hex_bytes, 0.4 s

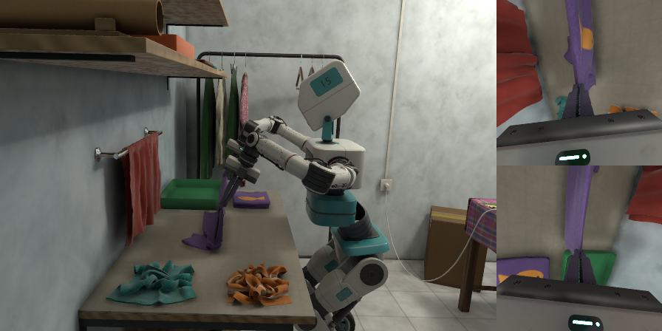R -96 429 1819, -45 89 0, -89 -45 -5, 3. L -79 430 1385, -45 89 0, 89 45 4, 4. Base. Camera 1349, 1 20 98, 100 -3 0

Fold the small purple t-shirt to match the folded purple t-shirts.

82157889C8F5813802FFA7DFA8A89B70D7FC7FDFEE800800800
